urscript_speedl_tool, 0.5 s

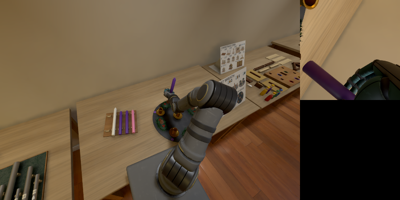R 155 585 609, 47 33 82, -87 0 50, 16, tips 13 25 104, 17 54 105, 3 54 104. Base. Head -22 48. Camera 766, 0 74 67, 100 0 0

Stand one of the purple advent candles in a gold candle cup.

speedl(in_tool([0.016, -0.112, 0.085, -0.05, -0.18, -0.01]), a=5)
rq_move(250)
set_thumb([0.000, 0.000, 0.000])
set_index([0.000, 0.000, 0.000])
set_middle([0.000, 0.000, 0.000])
set_base([0.000, 0.000, 0.000])
set_head([0.00, 0.00])
